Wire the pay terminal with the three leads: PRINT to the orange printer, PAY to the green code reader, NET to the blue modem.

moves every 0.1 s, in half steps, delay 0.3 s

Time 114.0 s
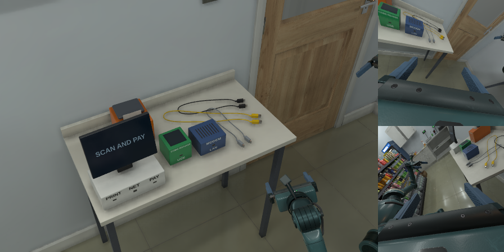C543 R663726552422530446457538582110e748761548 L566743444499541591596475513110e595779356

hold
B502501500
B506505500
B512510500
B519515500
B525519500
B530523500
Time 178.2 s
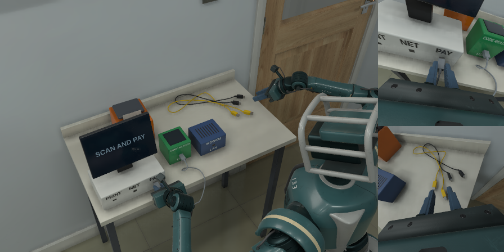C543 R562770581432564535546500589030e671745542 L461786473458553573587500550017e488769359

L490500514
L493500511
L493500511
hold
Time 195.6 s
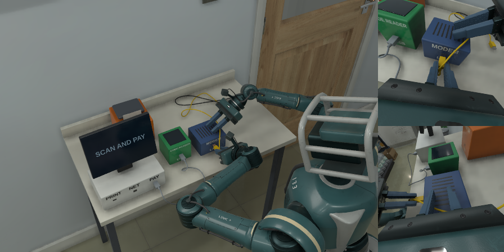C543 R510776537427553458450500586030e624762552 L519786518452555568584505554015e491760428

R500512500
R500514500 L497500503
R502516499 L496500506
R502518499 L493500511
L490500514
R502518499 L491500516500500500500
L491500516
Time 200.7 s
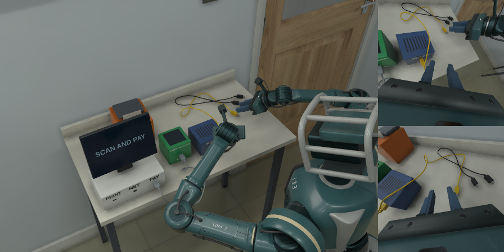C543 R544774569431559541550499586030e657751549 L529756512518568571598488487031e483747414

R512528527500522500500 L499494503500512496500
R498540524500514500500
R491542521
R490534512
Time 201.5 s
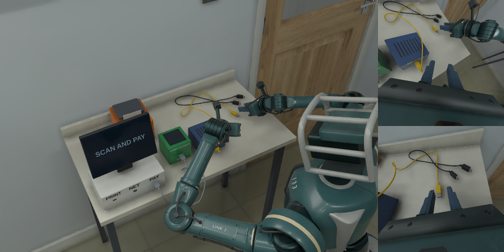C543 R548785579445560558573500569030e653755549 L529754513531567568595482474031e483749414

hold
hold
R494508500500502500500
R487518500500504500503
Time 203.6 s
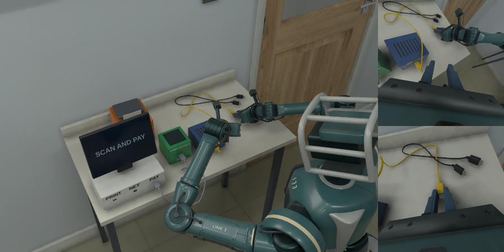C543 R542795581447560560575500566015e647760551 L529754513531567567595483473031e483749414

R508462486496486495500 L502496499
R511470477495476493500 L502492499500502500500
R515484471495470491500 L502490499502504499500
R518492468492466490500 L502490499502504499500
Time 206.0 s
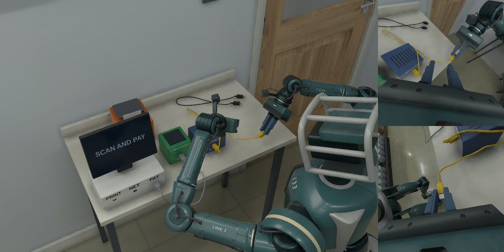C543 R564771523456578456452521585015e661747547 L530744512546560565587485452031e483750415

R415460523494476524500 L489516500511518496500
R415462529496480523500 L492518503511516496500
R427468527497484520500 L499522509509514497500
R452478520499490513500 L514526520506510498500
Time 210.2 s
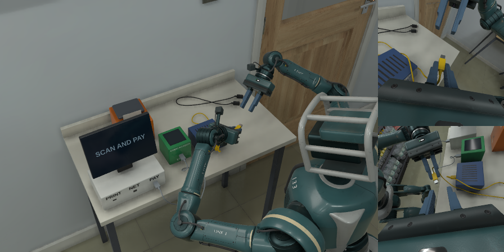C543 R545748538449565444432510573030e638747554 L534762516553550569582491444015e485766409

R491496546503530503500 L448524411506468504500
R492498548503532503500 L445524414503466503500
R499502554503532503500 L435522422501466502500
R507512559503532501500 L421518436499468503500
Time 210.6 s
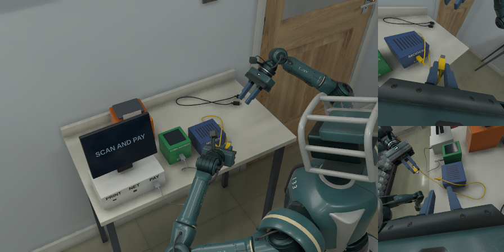C543 R542747549436564458450506586030e642747553 L523766496533547582594495465015e483769381

R516520567503534501500 L406516447496468501500e520470420
R522524571502534499500e541496489 L396516455494466500500e517470432
R526526571502534499500 L393514459494466500500e517474449
R526524571504536499500 L394514460494466500500e516476456
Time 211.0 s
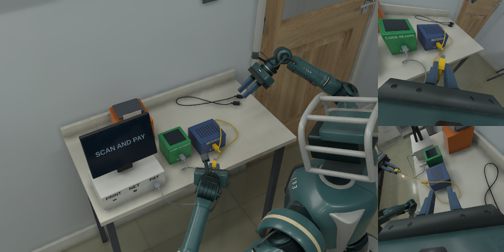C543 R543748561427564476472504596030e648747552 L508771480511547588599497489015e487765359

R526528571504536499500 L393514459494466502500e515482467
R526526571502534499500 L392514457494466502500e514486474
R526526571502534499500 L394514456494464500500e511486477
R526526571502536499500 L394514456494466500500
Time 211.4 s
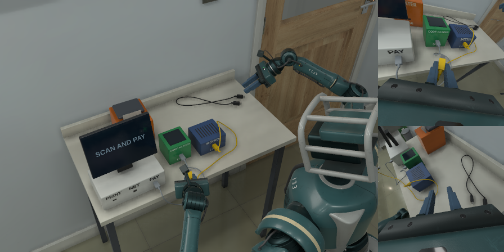C543 R548754576424565497498502600030e655746550 L485774471489550586599497515015e491760349

R525524563502532499500 L403518461494470500500
R521518552502524499500 L414526470496474500500
R512512534500516500500 L431534481496482500500
R506506517500508500500 L450542493
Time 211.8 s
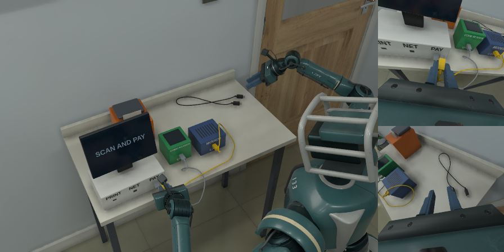C543 R554760591426565517523501597030e659746548 L462777462468554578592499539015e492758346

L467542502498496501500
L479532501
L490516502
L496506501
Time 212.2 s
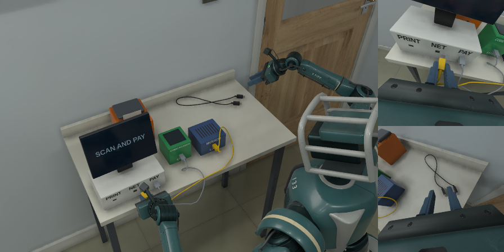C543 R557762598428565525533500594030e659746548 L448785459460556572588500548015e492760347

hold
hold
L500500500
hold
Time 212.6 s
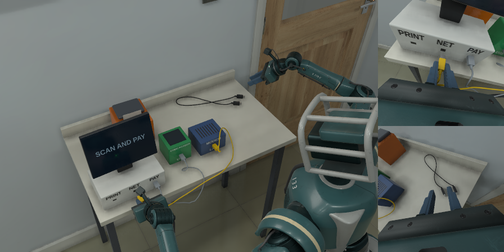C543 R557762598428565525533500594030e659746548 L446788459459556572587500549015e492761348

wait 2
L497500503
L493500509500498500500
L490502514
L489500517
L491500516
L493500511
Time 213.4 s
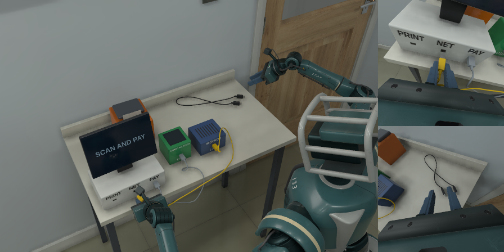C543 R557762598428565525533500594030e659746548 L445789460459557571587500550015e491763350

L496500508
L496500506
L497500503
hold
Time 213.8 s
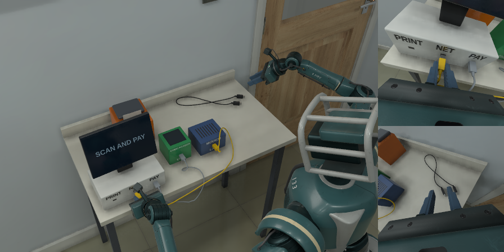C543 R557762598428565525533500594030e659746548 L443789463459556571587500550015e490764353

hold
hold
L498500505
L495500508
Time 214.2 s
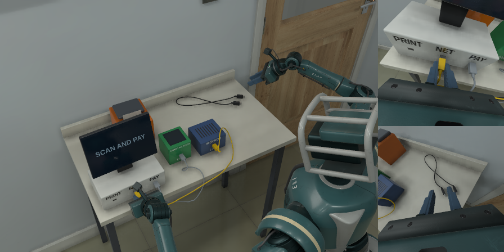C543 R557762598428565525533500595030e659746548 L443789464459557571587500550015e490764353

L492500514
L492500514
L490500514
L490500514
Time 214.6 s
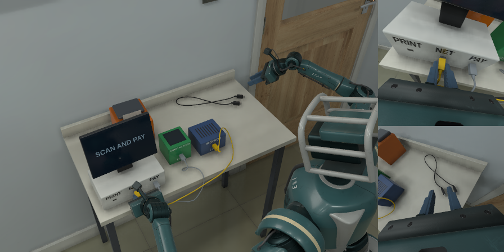C543 R557762597428565525533500595030e659746548 L442789465459557571587500550015e489765355

L493500511
hold
hold
hold
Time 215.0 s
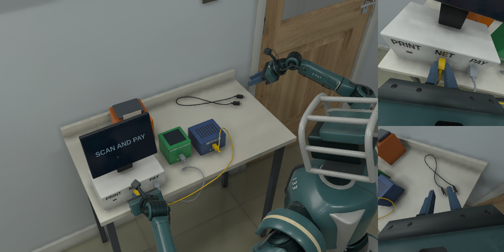C543 R557761597428565525533500595030e659746548 L442789466459557571587500550015e489765356

L496500506
L497500503
L500500500
L502500499
L501500497
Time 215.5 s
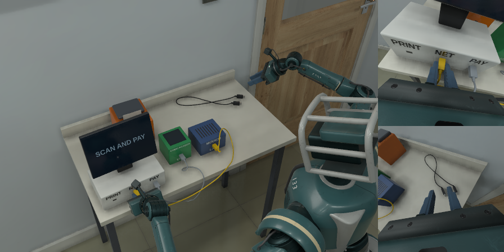C543 R557762597428565525533500594030e659746548 L442789466459557571587500550015e489765356

hold
hold
L501500497500500500515
hold
hold
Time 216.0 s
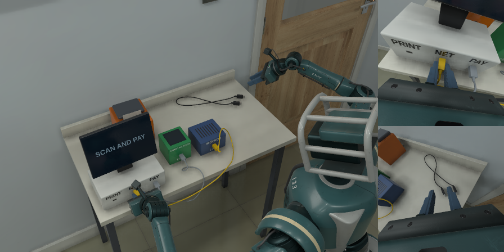C543 R557762598428565525533500594030e659746548 L442789466459556572587500550015e489765356

hold
L503496497
L505490492
L512476481
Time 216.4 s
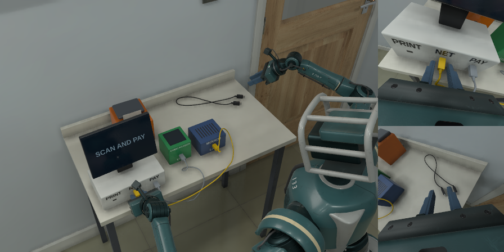C543 R557762598428565525533500595030e659746548 L442789465459556572587500550030e489765355

L519460470
L524444461
L529432457
L527438462
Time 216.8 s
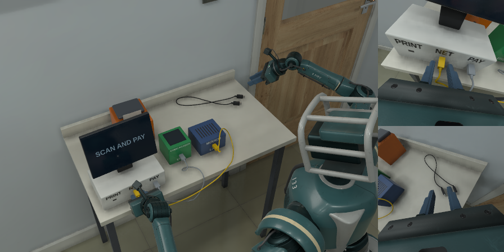C543 R557762598428565525533500595030e659746548 L444785462459556572587500550030e490762351

L519454472
L511474483
hold
hold
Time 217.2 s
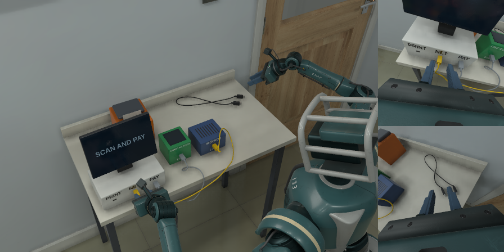C543 R557762598428565525533500595030e659746548 L449772454458556572587500550030e493755343

hold
L500500500
hold
R500494500 L500494500e499490503
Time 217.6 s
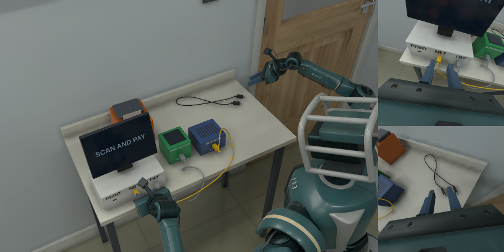C543 R557762598428565525533500594030e659746548 L450770452459556572587500550030e494754342

R500486500e500484500 L500486500e500480500
R500476500e500474500 L500476500e500472500
R500466500e500466500 L500466500e500464500
R500456500e500458500 L500456500e500458500
R500450500e498454501 L500450500e500454500
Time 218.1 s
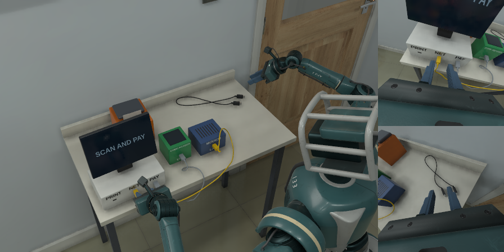C543 R557759598428565525533500595030e659743548 L450767453459556572587500550030e494750342

R500444500e496452501 L500444500e499454503
R500446500e498452501 L500446500e499454503
R500452500e500454500 L500454500e500454500
R500456500e500456500 L500454500e500454500
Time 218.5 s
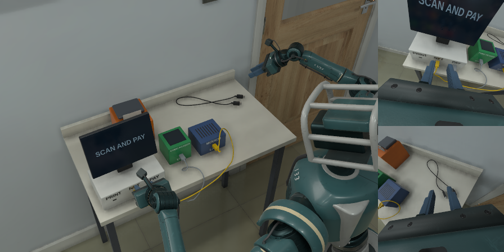C543 R557748598428565525533500594030e659733548 L450756453459556571587500550030e494741343

R500456500e500456500 L500454500e500454500
R500456500e500454500 L500456500e500454500
R500456500e500454500 L500456500e500454500
R500456500e500456500 L500456500e500456500
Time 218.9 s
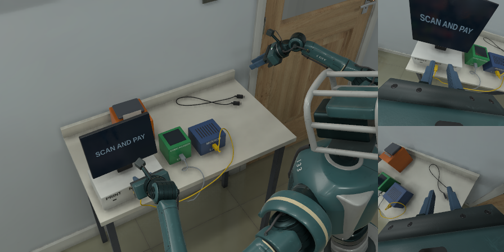C543 R557738598428565525533500594030e659724548 L450745453459556572587500550030e494731343

R500458500e500456500 L500460500e500458500
R500458500e500458500 L500460500e500458500
R500458500e500460500 L500458500e500458500
R500460500e500460500 L500458500e500460500
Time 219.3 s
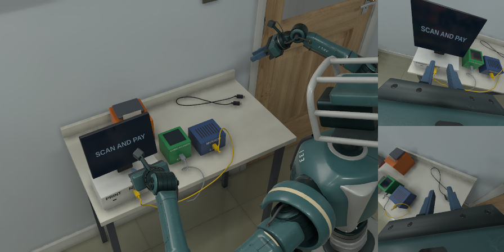C543 R557728598428565525533500595030e659714548 L450736453459556572587500550030e494721343

R500460500e500458500 L500460500e500460500
R500460500e500460500 L500462500e500460500
R500460500e500460500 L500460500e500460500
R500462500e500460500 L500460500e500460500
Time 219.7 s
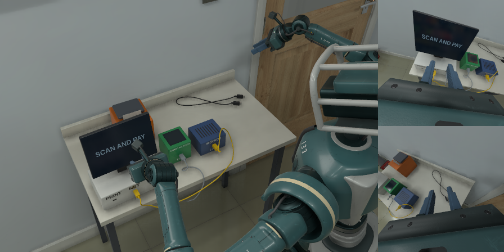C543 R557719598428565525533500595030e659705548 L450727453459556571587500550030e494712343

R500462500e500460500 L500462500e500460500
R500462500e500462500 L500462500e500462500
R500464500e500464500 L500464500e500462500
R500472500e502464499 L500472500e502464499
